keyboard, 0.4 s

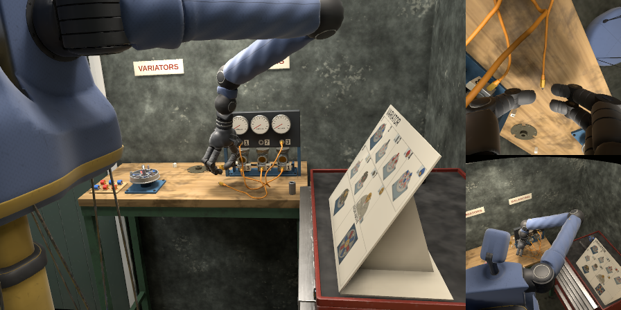R -76 516 1462, -13 98 14, -74 0 -67, 23, tips 0 -24 159, 15 22 160, -15 22 160. Base. Camera 579, -2 30 95, 100 7 0

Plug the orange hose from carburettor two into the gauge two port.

> d4 f20 s3 k1 q1 l1 x1
